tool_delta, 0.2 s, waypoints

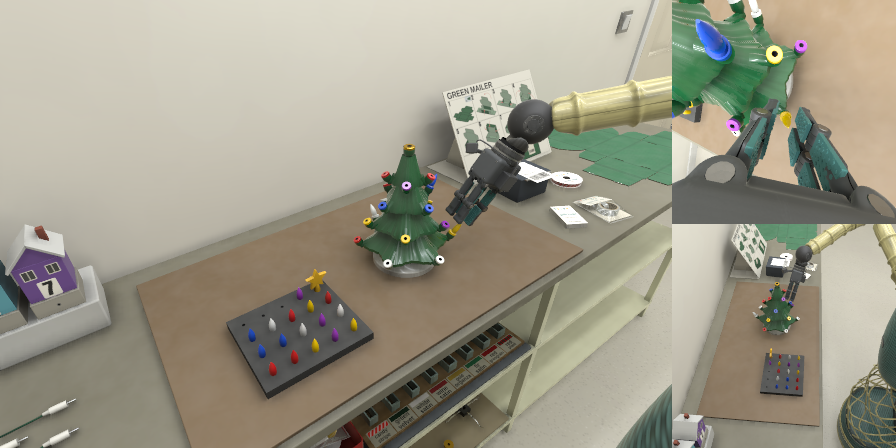R 261 484 774, -49 87 -2, 78 45 42, 25. Base. Camera 1466, -3 54 84, 100 5 0

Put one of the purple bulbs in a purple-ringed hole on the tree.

R474474480496497488500 B500500500
